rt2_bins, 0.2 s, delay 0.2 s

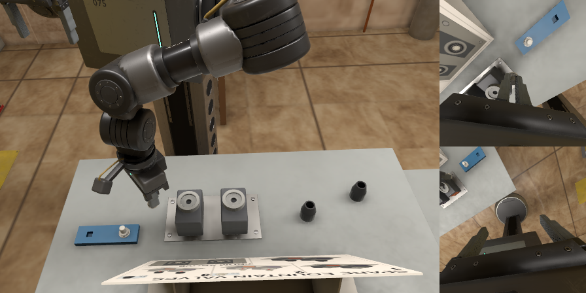R 300 -90 1219, 0 0 -100, 0 -100 0, 110. L 478 172 968, 0 0 -100, -59 -81 0, 12. Base. Camera 840 452 1581, -64 -22 -73, -27 96 -4

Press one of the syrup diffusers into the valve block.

0 128 128 128 128 128 128 0 120 145 130 128 128 128 255 128 128 128
